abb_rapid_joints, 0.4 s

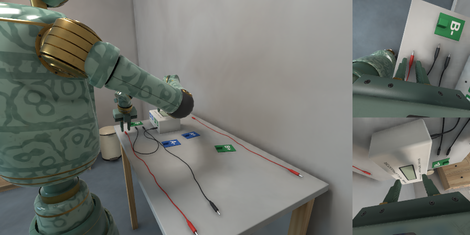R joints 62 16 -65 83 -135 66 -30, 559 51 120, 27 61 -74, -92 40 -1, 56. L joints 94 20 -124 115 -140 95 -34, 364 151 34, 9 33 -94, 96 -27 -1, 23. Torso joints 337. Base. Camera -81 -712 400, 65 69 -32, 72 -70 -3
T_ROB_R: MoveAbsJ [62.3,16.2,-64.8,82.7,-135.4,66.0,-29.9], vmax, fine, tool0;
T_ROB_R: g_MoveTo 55.5;
T_ROB_L: MoveAbsJ [93.9,20.1,-124.4,114.5,-139.5,95.4,-33.6], vmax, fine, tool0;
T_ROB_L: g_MoveTo 23.4;
Set_torso [336.8];
Set_base [0.0,0.0,0.0];

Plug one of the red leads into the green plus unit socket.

T_ROB_L: MoveAbsJ [91.3,19.3,-125.5,111.8,-141.1,93.5,-33.2], vmax, fine, tool0;
Set_base [-0.1,0.1,0.0];
